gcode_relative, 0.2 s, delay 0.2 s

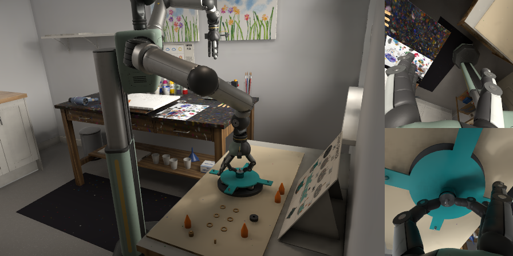R 461 -302 877, -2 0 -100, -99 12 2, 24, tips 0 -25 129, 23 88 141, 0 17 131, -23 78 145. L 426 387 1311, 0 0 -100, 0 -100 0, 126, tips 0 76 145, 23 -74 147, 0 -74 147, -23 -74 147. Base. Camera 267 -1434 1491, 0 94 -33, 100 -2 -5

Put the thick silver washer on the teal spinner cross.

T1 G91 G1 X0.0 Y0.0 Z0.0 A0.0 B0.0 C0.0 S31.6
T1 M100 (thumb) 0.0 -2.4 0.1
T1 M100 (index) 0.0 4.2 -4.1
T1 M100 (middle) 0.0 5.4 0.0
T1 M100 (ring) 0.0 9.4 -5.2
